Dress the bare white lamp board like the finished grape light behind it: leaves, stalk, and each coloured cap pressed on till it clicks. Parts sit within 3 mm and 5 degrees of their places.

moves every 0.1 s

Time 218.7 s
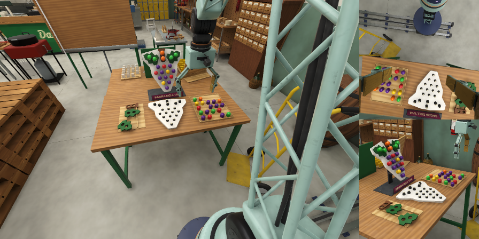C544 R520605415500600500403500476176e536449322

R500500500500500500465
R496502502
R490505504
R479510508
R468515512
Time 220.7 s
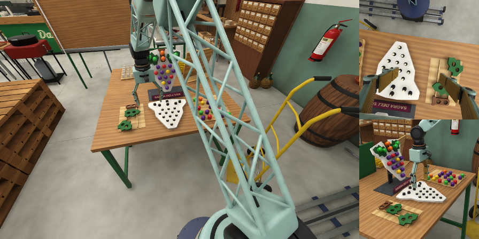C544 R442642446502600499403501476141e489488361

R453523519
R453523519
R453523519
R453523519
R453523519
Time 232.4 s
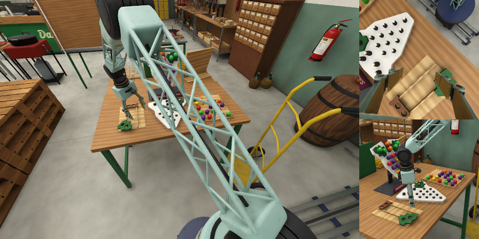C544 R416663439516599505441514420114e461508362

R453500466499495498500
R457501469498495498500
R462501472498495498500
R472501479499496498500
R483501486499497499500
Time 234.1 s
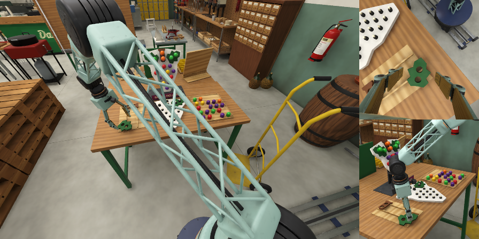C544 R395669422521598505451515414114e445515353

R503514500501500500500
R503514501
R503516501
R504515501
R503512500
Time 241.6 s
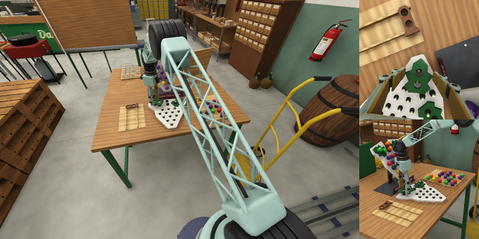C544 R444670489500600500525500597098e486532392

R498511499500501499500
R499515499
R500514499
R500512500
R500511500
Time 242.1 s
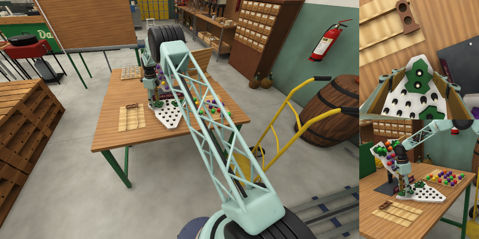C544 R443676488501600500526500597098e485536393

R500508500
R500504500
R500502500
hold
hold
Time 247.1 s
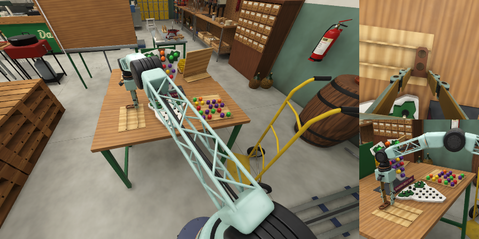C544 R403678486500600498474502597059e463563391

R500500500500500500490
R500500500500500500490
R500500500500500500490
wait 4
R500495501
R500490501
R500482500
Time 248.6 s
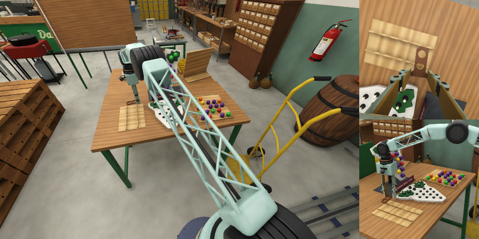C544 R409666486500600498458502591059e466552389

R533490500499481500500
R536493500500480500500
R535496502500480500500
R535499503500480500500
R535500505500481500500
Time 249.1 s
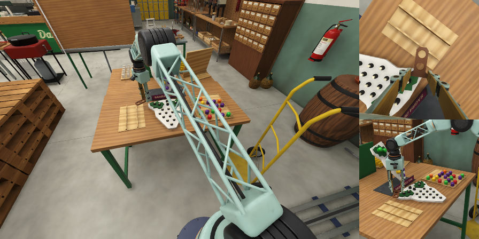C544 R427663487500600499428500570059e476537390

R534500505500480500500
R534500508500480499500
R533500509500480499500
R533499512500481499500
R532499514500481500500
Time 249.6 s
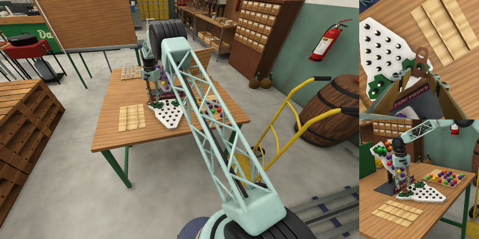C544 R444663492500600499408500540059e486532392

R532500516500480500500
R532500517500480500500
R531501519501481499500
R530501520501481499500
R527504518501480500500
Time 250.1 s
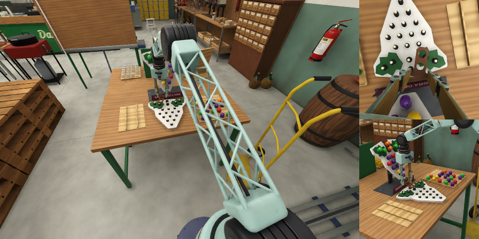C544 R460664501500600499400500505059e496536398

R525505517501481500500
R518506513501484500500
R511506509501488499500
R506508504501493499500
R502511501
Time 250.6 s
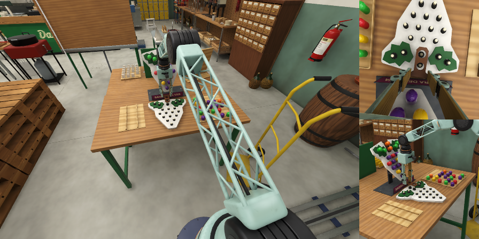C544 R468667506500600500402500482059e501541401

R500509500
R499505500
R499502500
hold
hold
hold
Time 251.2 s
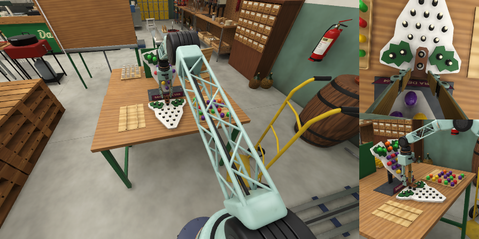C544 R467669506500600500402500482059e500542401

hold
R500505500500499500500
R500511500500498501500
R500515501
R500514500
R500512500
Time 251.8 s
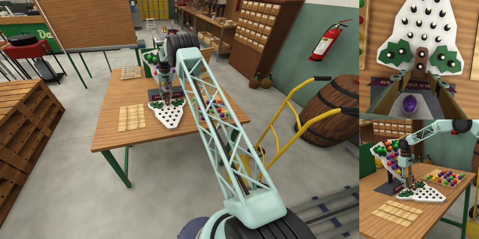C544 R467674507499600500402499480059e500545403

R500511500
R500508500
R500505500
hold
hold
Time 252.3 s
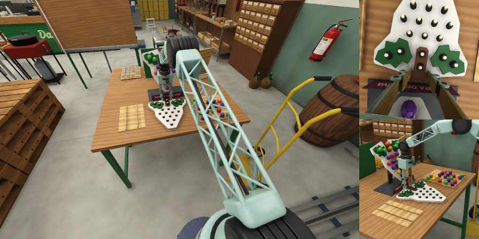C544 R467678507500600500402500480059e500546403

R500502500500500500510
R500502500500500500507
hold
hold
hold
hold
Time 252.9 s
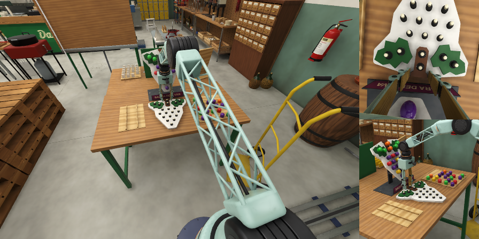C544 R467678507500600500402500481066e500547403

R500499500
hold
hold
hold
R500494500
R500488500
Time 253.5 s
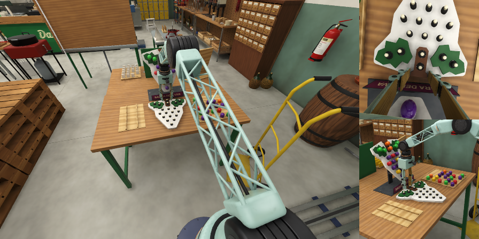C544 R467677506500600500402500481066e500546403

R500479500
R501476500500500500474
R508479500500499500500
R517486501499497500500
R532493501499496500500
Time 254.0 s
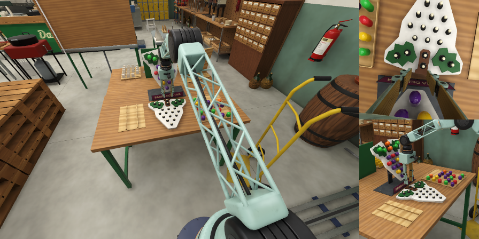C544 R472667507500600500403500478047e502539401

R544494501499496500500
R555493501500496500500
R558496502500495500500
R559500501499495500500
R559499501500495499500
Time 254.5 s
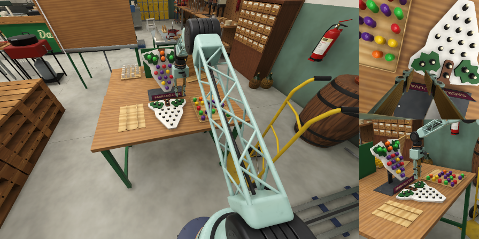C544 R500665508499600500405499470040e518532402

R559501501500495499500
R558502501500495499500
R555504502499496499500
R547505501500496499500
R534507501500496499500
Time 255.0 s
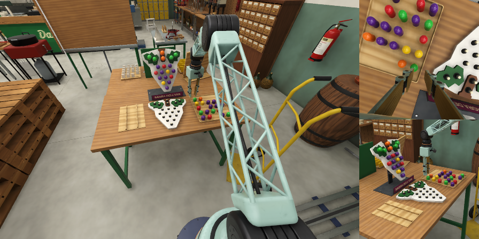C544 R526667508499600500407499462040e535529403

R522508500500497499500
R511509500
R504509500
R500506500
R499504500
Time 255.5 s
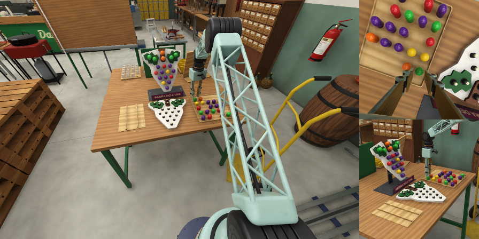C544 R532671508499600500408499460040e539531404

R499502500
hold
hold
hold
R500505500
R500512500
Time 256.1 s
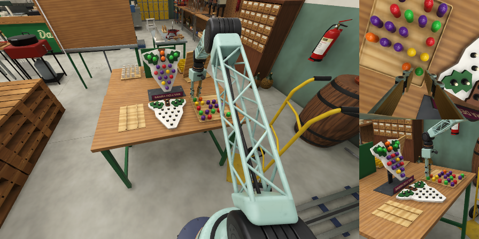C544 R532672508500600500408500460040e538532404

R500515500
R500513500
R500508500
hold
hold
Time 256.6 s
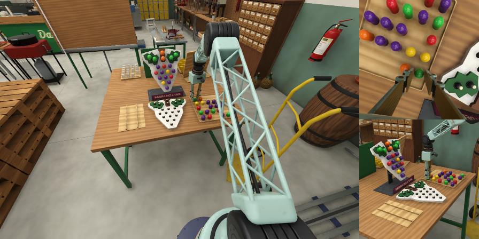C544 R532678508500600500408500460040e538535406

R500500500500500499460
hold
hold
hold
hold
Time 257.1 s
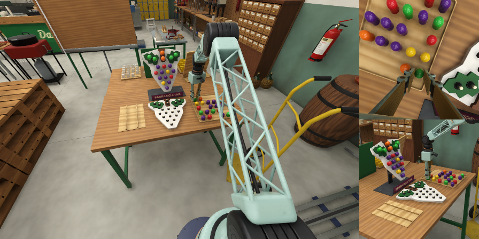C544 R532678508501600500408500460033e538535406

hold
hold
hold
R500489500
R499478500
R493469498
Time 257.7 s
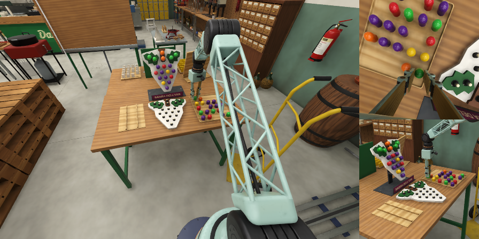C544 R532672509500600500408500460032e538533405

R485470497500499500500
R472473494
R461476492
R452483490
R449489489
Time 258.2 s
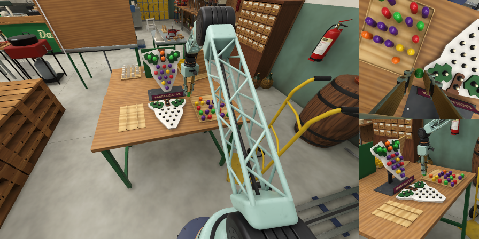C544 R514660504501600501409501459032e529523399

R448495489499499501500
R448499489
R448501489
R447500488
R447500489500499501500
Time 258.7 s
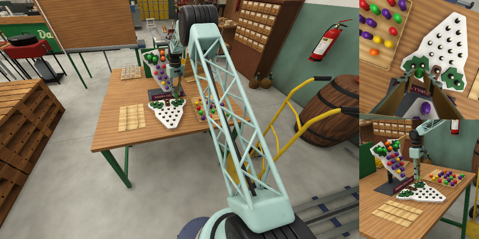C544 R486659498501600500409501458032e513522396

R448500489
R448500489
R448500489
R448501489500499501500
R449501489
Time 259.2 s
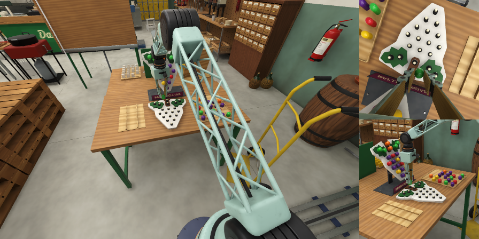C544 R459659492501600500410501457032e497524392

R453502490
R458503492
R469505494500499501500
R480506495
R491506498
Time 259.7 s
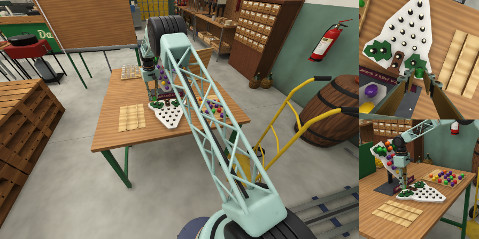C544 R443661489501600500410501456032e486529390

R497507500
R500506500
R500504500
R500501500
hold
hold
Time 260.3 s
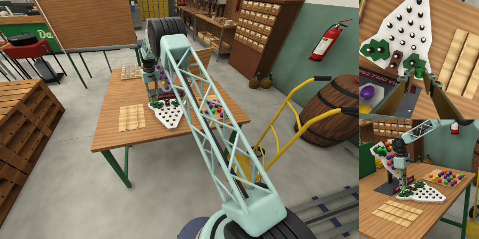C544 R442664489500600500410500456032e486530391

hold
R500508500
R500515501
R500520501
R500517500
R500511500
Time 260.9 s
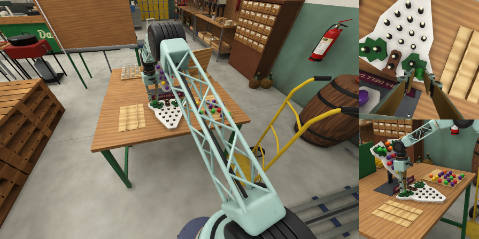C544 R442670489500600500410500456032e485534392

R500505500500500500510
R500501500500500500507
hold
hold
R500500500
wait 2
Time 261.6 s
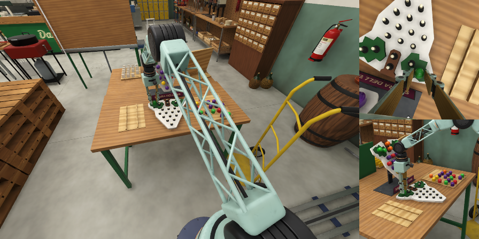C544 R442672489500600500410500456039e485534393

R500493500
R500486500
R500486500
R500493500
hold
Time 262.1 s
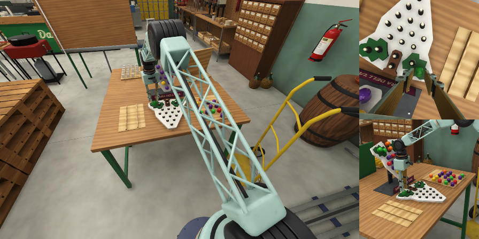C544 R442668489500600500410500456039e486532392

R500499500500500500461
hold
R500500500
hold
hold
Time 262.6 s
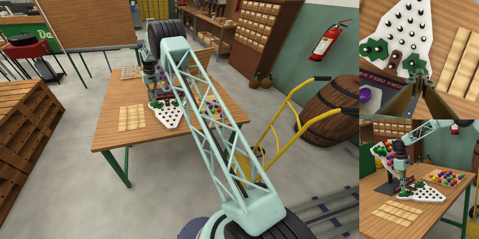C544 R442667489500600500410500456000e486532392

hold
R500501500
R500503500
R500505500
hold
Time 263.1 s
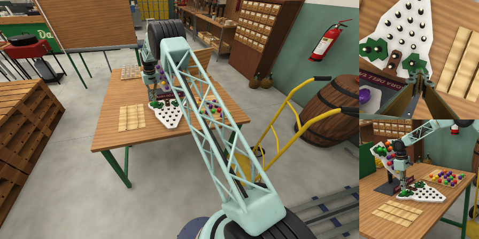C544 R442668489500600500410500456000e485532392

hold
R500507500
R500511500
R500514500
R500517499
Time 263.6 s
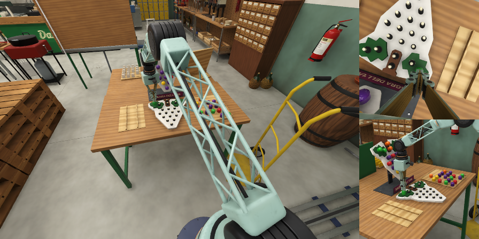C544 R442669489500600500410500456000e485533392

R500517500
hold
hold
R500504500
R501492499500500500534
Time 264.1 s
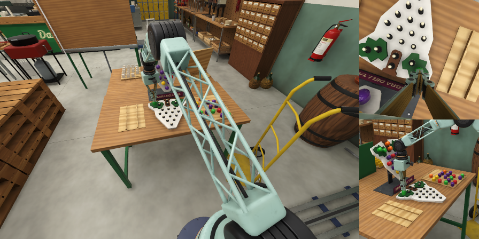C544 R442668489500600500410500456000e485533392

R507489498
R515490496
R528498493
R539499490
R547497487
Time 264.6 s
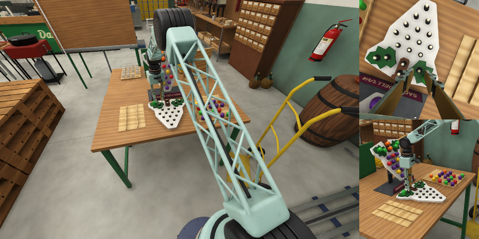C544 R453665486500600501410500456040e492524390

R550499486
R551499486
R552499486
R551499486
R552500485
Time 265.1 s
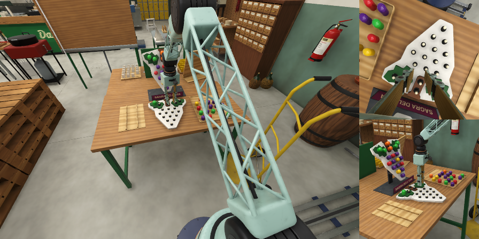C544 R482665478499600501410499456040e507510387

R551499486
R551500486
R551500487
R551500486
R551500486
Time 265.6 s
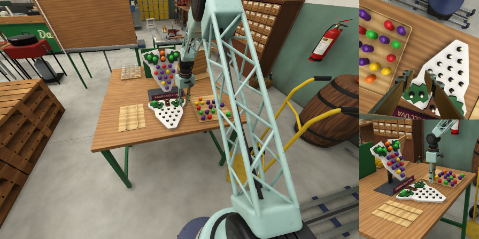C544 R509665471499600501410499456040e523501385

R552500486
R552501486
R550502487
R546503487
R541506489
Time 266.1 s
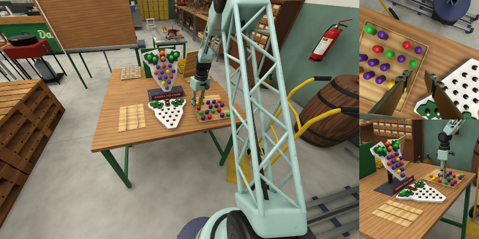C544 R534666464499600501410499456040e538496383

R530508491
R519508495
R509509498
R503509499
R500507500
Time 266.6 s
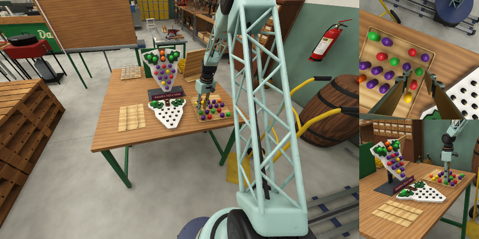C544 R542671462499600500410499456040e544497384

R499504500
hold
hold
hold
R500506500500502500500
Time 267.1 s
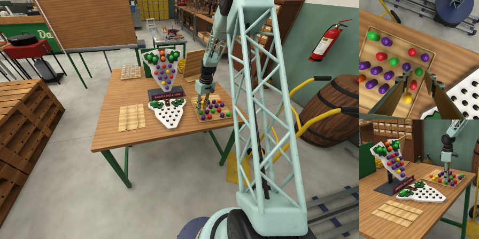C544 R541671462500600500410500457040e543498384

R500512501500504500500
R500515501
R500513501
R500509500
hold
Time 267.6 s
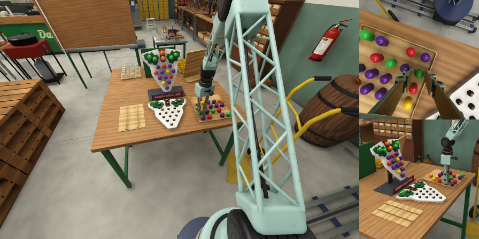C544 R541678463500600500409500460040e543502387

R500500500
R500500500500500500460
hold
R500500500
hold
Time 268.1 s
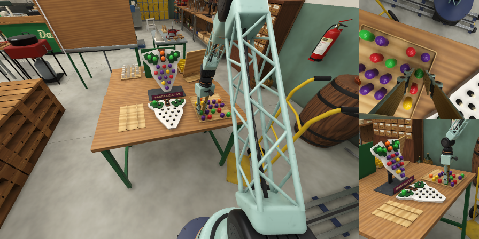C544 R541678463500600500409500460033e543502388

hold
hold
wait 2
R500489500
R499478500
R493470501500499500500
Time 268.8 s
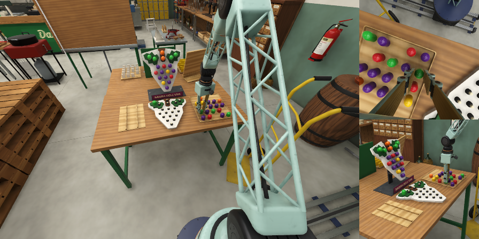C544 R541675463500600500409500460032e543499385

R485471504500498500500
R472473508499497499500
R462476511499496499500
R453484514499496500500
R449489514500496500500
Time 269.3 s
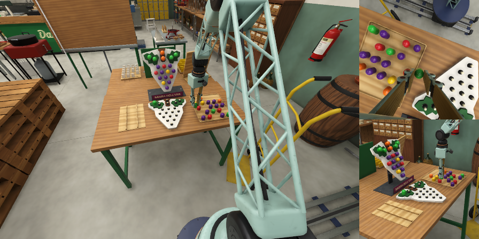C544 R526660467501600499411501455032e534495382

R448495514501496501500
R448499513501495501500
R449501514501495502500
R448501514500496501500
R449501514501496501500
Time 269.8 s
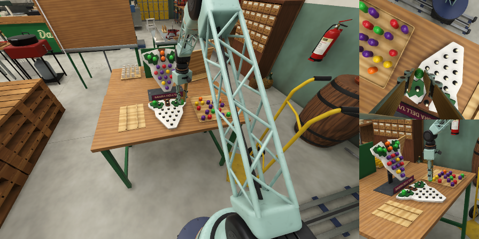C544 R502659473501600499414501448032e518501384

R448501514501496501500
R449500514501496502500
R449500515501496502500
R449502515501496501500
R449502514501495501500
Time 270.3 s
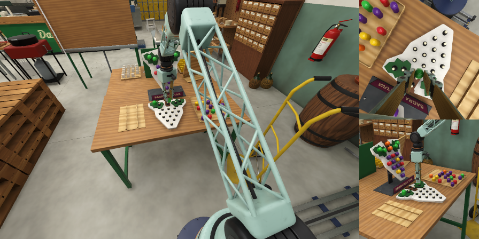C544 R472659481501600499419500442032e503512387

R453503513501495501500
R459504511501496502500
R470505508501497502500
R481506505501498501500
R491506503
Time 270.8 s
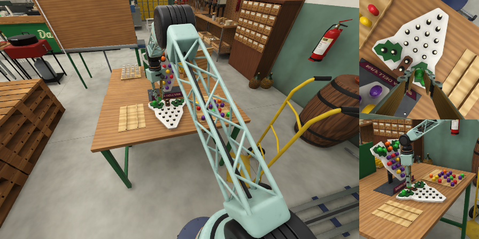C544 R454661486501600499423500436032e492522389

R497508501501499501500
R500507500
R501504500
hold
R500501500
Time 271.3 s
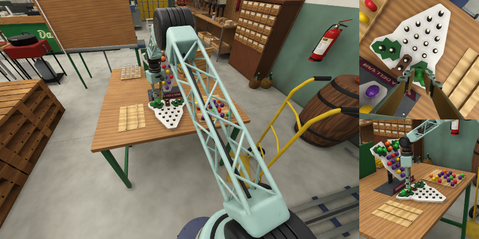C544 R453664486500600500423500436032e492523390

hold
hold
R500507499
R501515499
R501520500
R500517500
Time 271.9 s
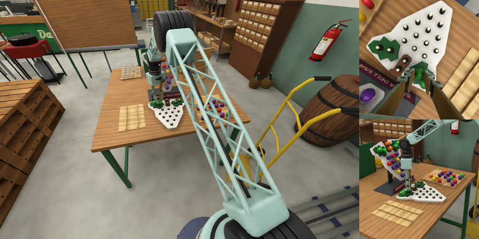C544 R453669486500600500423500436032e491526391

R500511500
R500506500500500500510
R500502500500500500507
hold
hold
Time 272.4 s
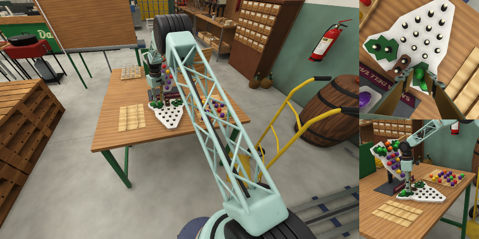C544 R453672486500600500423500436039e491528392

hold
hold
R500492500
R500486500
R500486500
R499494500
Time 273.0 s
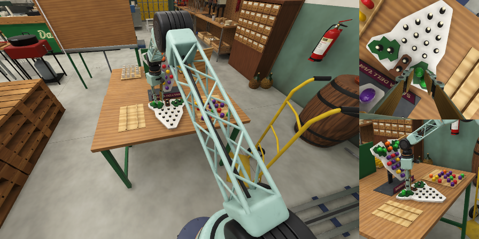C544 R453668486500600500423500436039e491525391

hold
R500499500
hold
R500500500500500500461
hold
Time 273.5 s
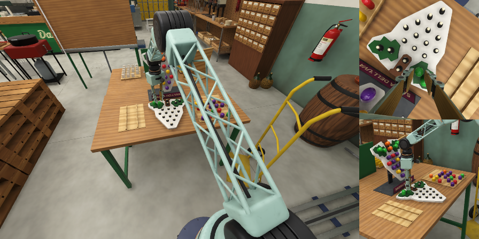C544 R453667486500600500423500436036e491525391

R500500500
hold
hold
hold
R500503500
